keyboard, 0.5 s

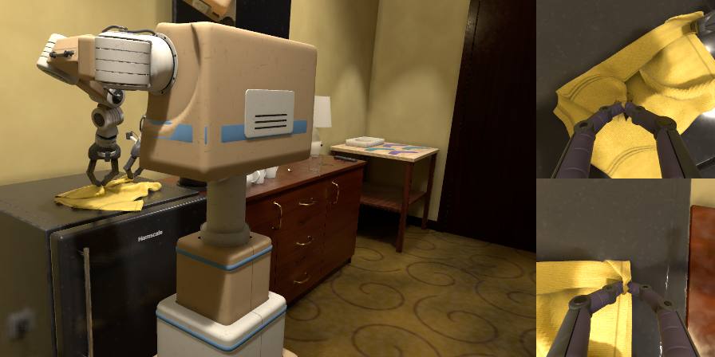R -476 347 1479, -42 88 21, 46 0 89, 0, tips 0 -8 144, 0 7 144. L -508 328 1283, -23 91 33, 82 0 57, 0, tips 0 4 146, 0 -9 147. Base. Camera 1232, 1 22 98, 100 -5 0

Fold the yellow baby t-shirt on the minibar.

R> d4 f6 s2 k1 l1 L> d13 f16 s5 k2 l1
